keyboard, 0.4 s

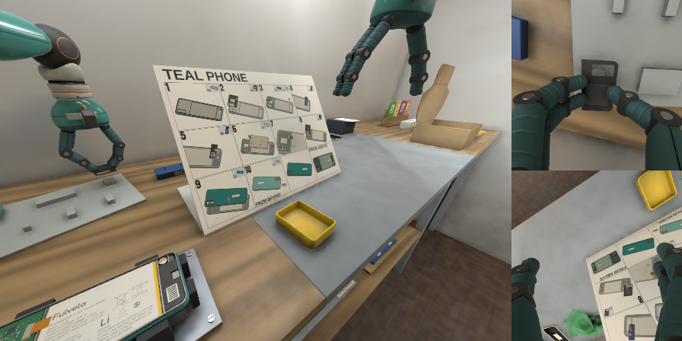R 227 -5 344, 0 100 0, -99 0 -13, 126, tips 0 -75 146, 12 74 147, -12 74 147. L -381 164 390, 0 100 1, -66 1 -76, 22, tips 0 20 145, 12 -19 146, -12 -19 146. Base. Camera 227, 0 43 90, 100 0 0

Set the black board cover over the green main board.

L> d20 r16 s63 x15
